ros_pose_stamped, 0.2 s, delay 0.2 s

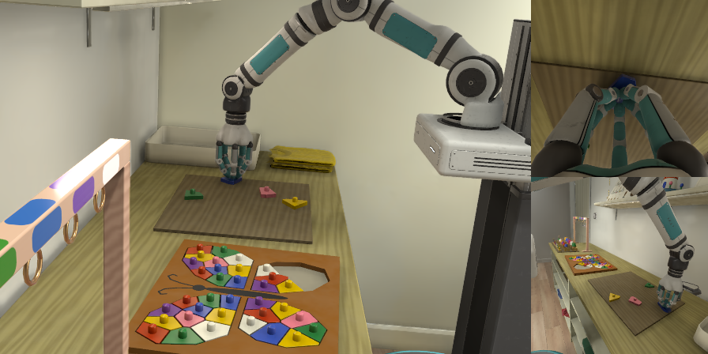R 644 -244 795, 0 0 -100, -69 73 0, 9, tips 0 -12 146, 11 -4 146, 7 10 146, -7 10 146, -12 -4 146. Base. Camera 493 1521 1313, 3 -96 -28, -100 -5 7
pose: {position: {x: 0.6441, y: -0.2439, z: 0.7947}, orientation: {x: 0.370, y: -0.929, z: -0.001, w: 0.001}}
gripper: {position: 0.0087}
thumb: {thumb_x: 0.0000, thumb_y: -0.0121, thumb_z: 0.1460}
index: {index_x: 0.0112, index_y: -0.0036, index_z: 0.1464}
middle: {middle_x: 0.0072, middle_y: 0.0097, middle_z: 0.1464}
ring: {ring_x: -0.0074, ring_y: 0.0104, ring_z: 0.1461}
little: {little_x: -0.0121, little_y: -0.0041, little_z: 0.1462}
base: {forward: 0.0000, left: 0.0000, turn_left: 0.000}

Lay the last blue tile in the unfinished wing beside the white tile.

pose: {position: {x: 0.6373, y: -0.2219, z: 0.8333}, orientation: {x: 0.289, y: -0.957, z: -0.002, w: 0.002}}
gripper: {position: 0.0000}
thumb: {thumb_x: 0.0000, thumb_y: 0.0003, thumb_z: 0.1389}
index: {index_x: -0.0054, index_y: 0.0018, index_z: 0.1356}
middle: {middle_x: -0.0035, middle_y: -0.0057, middle_z: 0.1352}
ring: {ring_x: 0.0026, ring_y: -0.0033, ring_z: 0.1361}
little: {little_x: 0.0046, little_y: 0.0014, little_z: 0.1354}
base: {forward: -0.0001, left: -0.0001, turn_left: 0.000}
